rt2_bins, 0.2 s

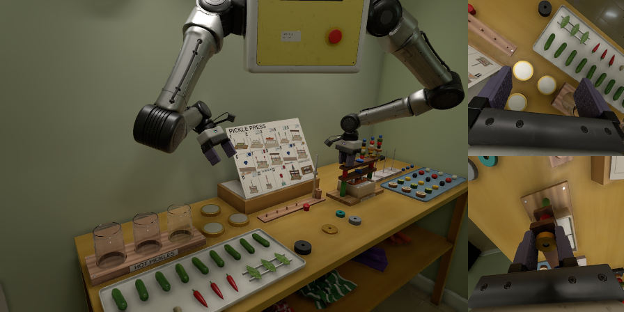R 297 -320 179, 0 0 -100, 92 39 0, 29. L 93 214 279, -35 -51 -79, -83 55 2, 94. Base. Camera -874 232 594, 95 -5 -31, -5 -100 0

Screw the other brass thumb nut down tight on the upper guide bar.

0 128 128 128 128 128 45 255 128 128 128 128 128 128 0 128 128 128
